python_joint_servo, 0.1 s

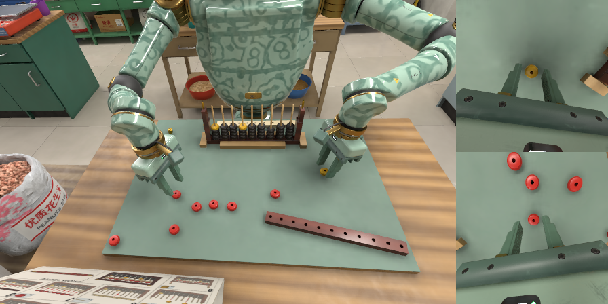R joints 60 28 -42 85 106 -131 15, 551 -197 70, 5 15 -99, 94 -34 -1, 36. L joints 81 49 -86 108 106 -90 14, 468 195 43, 6 -17 -98, -94 -34 0, 36. Torso joints 338. Base. Camera 902 6 563, -68 -11 -73, -8 99 -8
right.servo_j([1.052, 0.487, -0.727, 1.486, 1.858, -2.294, 0.268])
right.gripper.move(0.036)
left.servo_j([1.415, 0.858, -1.505, 1.877, 1.853, -1.566, 0.251])
left.gripper.move(0.036)
torso.move(0.338)
base.move(0.000, 0.000, 0.000)

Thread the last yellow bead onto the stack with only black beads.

left.servo_j([1.392, 0.852, -1.507, 1.864, 1.828, -1.546, 0.238])
